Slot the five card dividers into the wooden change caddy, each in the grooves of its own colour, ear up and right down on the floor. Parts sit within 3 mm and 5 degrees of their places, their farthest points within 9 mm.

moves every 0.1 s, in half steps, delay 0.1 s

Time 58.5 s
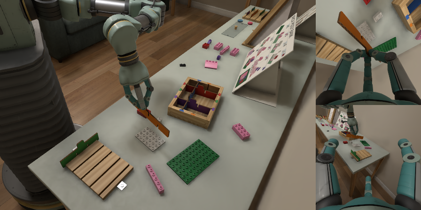C543 R369598330599507514511526404142t500418647i571541647m429541647e253618352 L495624383528594479566497575000t500508646i505495645m495495646e497577464

L571498546481424509500
L571498546480426508500
L571498546480426508500
L571498546483424508500
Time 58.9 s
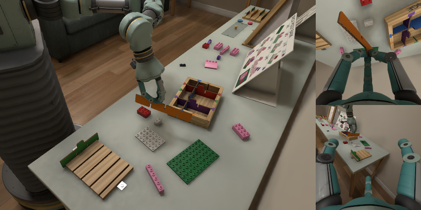C543 R369598330599507514511526404142t500418647i571541647m429541647e253618352 L508624391531593482526510596000t500508646i505495645m495495646e495574473

L570498544488424511500
L568498543497424514500
L568498540507426516500
L566500537515426516500
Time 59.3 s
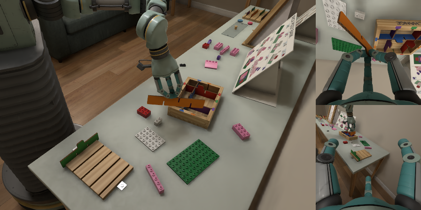C543 R369598330599507514511526404142t500418647i571541647m429541647e253618352 L520624399531595491481516597000t500508646i505495645m495495646e495573473

L564500536521426513500
L561500536527428508500
L561500536530428499500
L561500536531430492500
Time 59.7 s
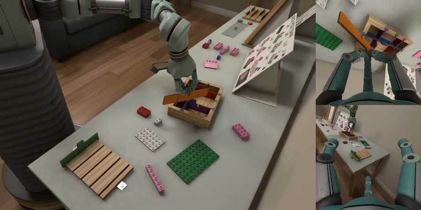C543 R370598330599507514511526404142t500418647i571541647m429541647e253618352 L532625406522596515441502581000t500508646i505495645m495495646e497576462

L563504537527430485500
L564508538520440481500
L563512540513452479500
L547516532507472485500
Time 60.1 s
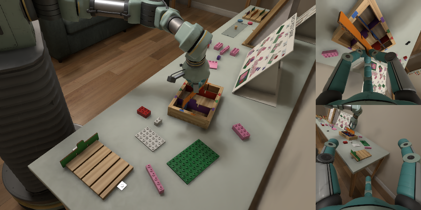C543 R369598330599507514511526404142t500418647i571541647m429541647e253618352 L543626412519591537414497551000t500508646i505495645m495495646e498576452

L529518522503486492500
L512514510
hold
hold
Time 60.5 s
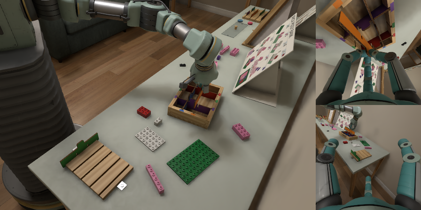C543 R370598330599507514511526404142t500418647i571541647m429541647e253618352 L548629416520589541410500543000t500508646i505495645m495495646e498578451

L496496501
hold
hold
hold
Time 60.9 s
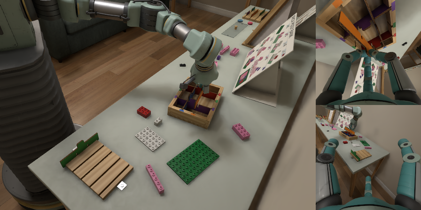C543 R369598330599507514511526404142t500418647i571541647m429541647e253618352 L548629416520589541410500543000t500508646i505495645m495495646e498578451

hold
L497496500
L496496498
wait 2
L496496501
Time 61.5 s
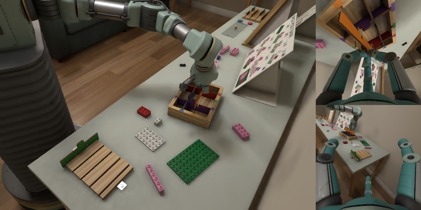C543 R370598330599507514511526404142t500418647i571541647m429541647e253618352 L548629416520589541410500543000t500508646i505495645m495495646e498578451

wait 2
L499500501
L501504501497500500500
L501510501
L501514501
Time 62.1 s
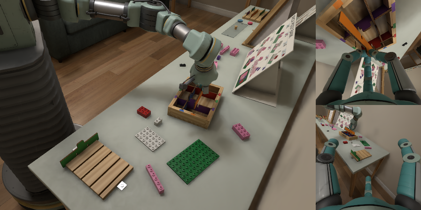C543 R369598330599507514511526404142t500418647i571541647m429541647e253618352 L548630416520589540410501543000t500508646i505495645m495495646e497578451

L500516503
L499516501
L497516500
L497514500
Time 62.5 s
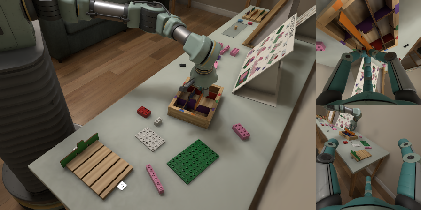C543 R369598330599507514511526404142t500418647i571541647m429541647e253618352 L549634416520589540410501543000t500508646i505495645m495495646e497580451

L497512500
L497510500
L497508500
L496504498
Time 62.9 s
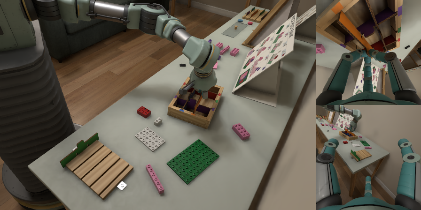C543 R369598330599507514511526404142t500418647i571541647m429541647e253618352 L549636416520589540410501543000t500508646i505495645m495495646e497581451

L496504498
L497506500497500500500
L499512501494500503500
L499514501493500504500
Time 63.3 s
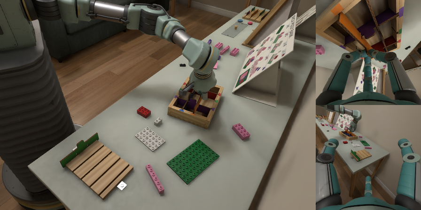C543 R369598330599507514511526404142t500418647i571541647m429541647e253618352 L549638416520590539410501543000t500508646i505495645m495495646e497581451

L499510501494500503500
hold
L497500500
hold
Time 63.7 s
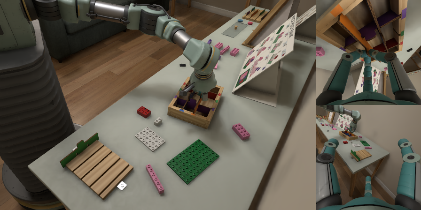C543 R370598330599507514511526404142t500418647i571541647m429541647e253618352 L549639416519591537410501543000t500508646i505495645m495495646e497582452

Li467521465
hold
L497504500
L496510501
L496516501
L496518498
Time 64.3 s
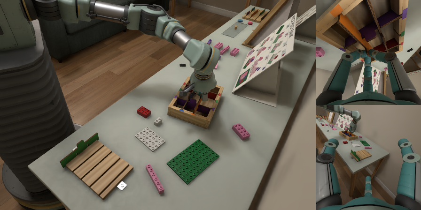C543 R369598330599507514511526404142t500418647i571541647m429541647e253618352 L549641416519591537410501543000t500508646i505495644m495495646e497582452

L497518500501500499500
L499516501
L499514501
L497510500
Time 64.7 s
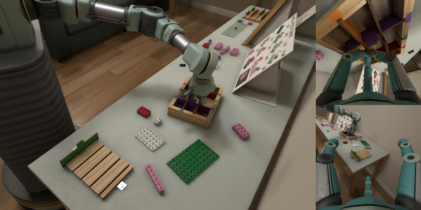C543 R369598330599507514511526404142t500418647i571541647m429541647e253618352 L549644416519591538410501543000t500508646i505495644m495495646e497584451

L497506500
hold
L497502500
hold
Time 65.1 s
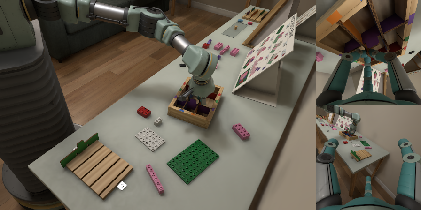C543 R369598330599507514511526404142t500418647i571541647m429541647e253618352 L549645416519591538410501543001t500509646i505494645m494494646e497584451

hold
Lt500483490i481512485m520513484
Lt500499500i499500500m501500500
Lt500501500i501499500m499499500
Lt500503500i502499500m498499500
Lt500503499i503499499m498499499
Lt500506499i505499500m494498499
Lt500506500i506499501m494498500
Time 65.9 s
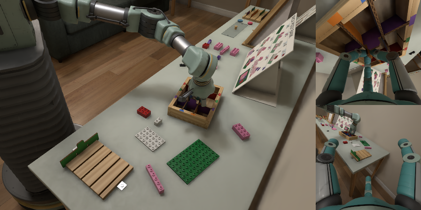C543 R370598330599507514511526404142t500418647i571541647m429541647e253618352 L549646416519591537410501543008t500513646i508493645m491492646e497584451

Lt500503501i505499502m494499501
Li504499502
Li504499501
L499492501i505499501
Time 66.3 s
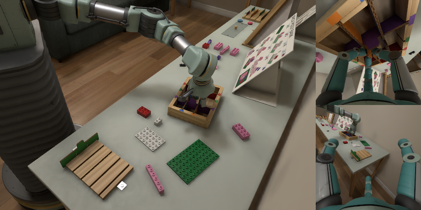C543 R369598330599507514511526404142t500418647i571541647m429541647e253618352 L549645416519591537410501543016t500517647i512492646m486492647e497584451

L499482501
L493468498i505499502
L487454495i502500501
L469454485497502500500i499500500
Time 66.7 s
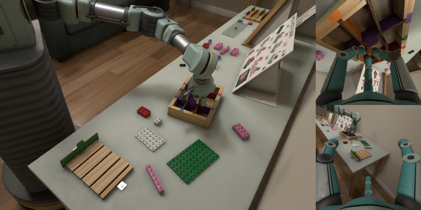C543 R370598330599507514511526404142t500418647i571541647m429541647e253618352 L548641415519591537410501543019t500517647i517491647m486492647e497583452

L444466473493502501500
L425480464482506501500
L416492461470508498500
L417496465462508495500
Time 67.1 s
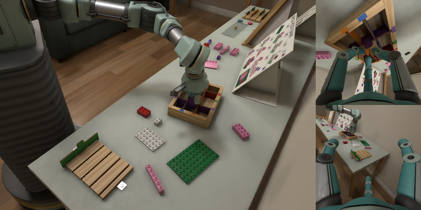C543 R369598330599507514511526404142t500418647i571541647m429541647e253618352 L538637410520594529411505546018t500517647i515491647m486492647e497580458

L422498467456510492500
L424500467456510489500
L424500467455512488500
L416502461458512488500
